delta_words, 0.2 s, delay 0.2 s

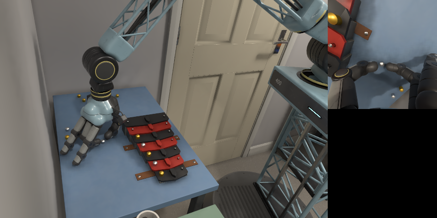R -148 544 612, 0 100 0, -63 0 -77, 19, tips 0 -23 158, 30 119 162, 0 19 160, -30 122 160. Camera 555, 6 54 84, 99 -11 0

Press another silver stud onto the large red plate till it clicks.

R down 2 tipaway 0 close 14t500507501i500505495m500492500r500503497
